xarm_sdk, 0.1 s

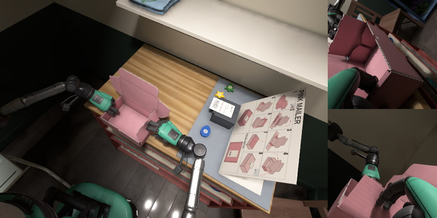R 511 -262 951, 18 67 -72, 19 70 69, 35, tips 15 22 125, 24 71 125, 6 73 126, -10 40 66, -21 39 60. L 573 -12 886, 33 -13 -93, 24 97 -5, 3, tips 13 -44 121, 23 -62 124, 5 -63 123, -10 -43 56, -22 -41 51. Base. Camera 250 -365 1640, 49 12 -87, 33 -94 6
right.set_servo_cartesian([511.1, -262.4, 950.9, 136.3, 0.2, 165.0])
right.set_gripper_position(313)
right.move_thumb(15.2, 22.0, 124.8)
right.move_index(23.8, 71.4, 125.2)
right.move_middle(6.2, 73.1, 125.5)
right.move_ring(-9.7, 40.2, 65.9)
right.move_little(-21.4, 38.6, 59.8)
left.set_servo_cartesian([572.6, -11.5, 886.5, -176.8, 20.8, 167.0])
left.set_gripper_position(28)
left.move_thumb(13.4, -44.3, 121.5)
left.move_index(22.8, -62.4, 123.9)
left.move_middle(5.1, -62.6, 123.2)
left.move_ring(-10.0, -42.9, 56.0)
left.move_little(-21.8, -41.4, 50.7)
base.move(0.0, 0.0, 0.0)

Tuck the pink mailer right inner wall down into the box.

right.set_servo_cartesian([516.4, -246.1, 941.1, 141.4, 0.2, 165.0])
right.set_gripper_position(311)
right.move_thumb(15.2, 22.1, 124.8)
right.move_index(23.8, 71.7, 125.2)
right.move_middle(6.2, 71.9, 125.5)
right.move_ring(-9.8, 40.1, 65.5)
right.move_little(-21.2, 38.6, 59.6)
left.set_servo_cartesian([572.6, -11.5, 877.0, -177.2, 20.2, 166.7])
left.set_gripper_position(4)
left.move_thumb(18.6, -71.4, 106.4)
left.move_index(21.1, -49.4, 119.3)
left.move_middle(5.1, -49.6, 118.0)
left.move_ring(-10.4, -42.3, 56.2)
left.move_little(-21.4, -41.4, 50.7)
base.move(0.0, 0.1, 0.0)
